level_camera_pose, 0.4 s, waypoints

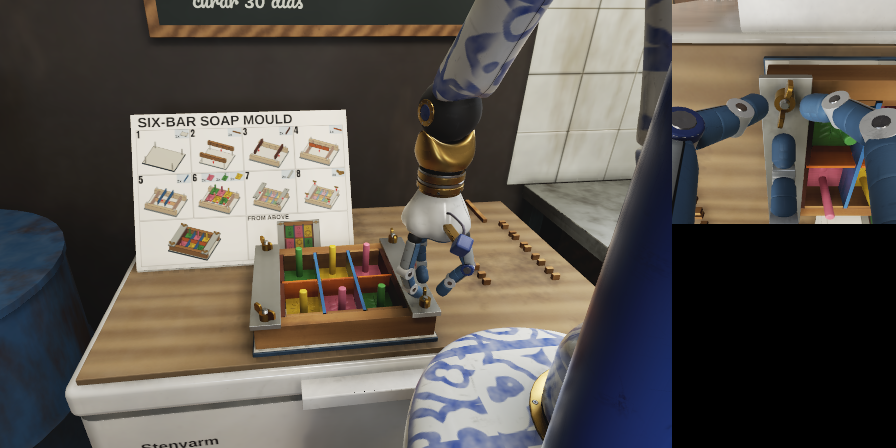R 136 373 532, 0 100 0, -92 0 38, 26, tips 0 -21 147, 18 11 147, -18 10 146. Base. Camera 1336, 0 46 89, 100 -1 0
R534593383500600500408500538026t500500500i500500500m500500500 B500500500

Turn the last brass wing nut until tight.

R533593383500600500413500450026
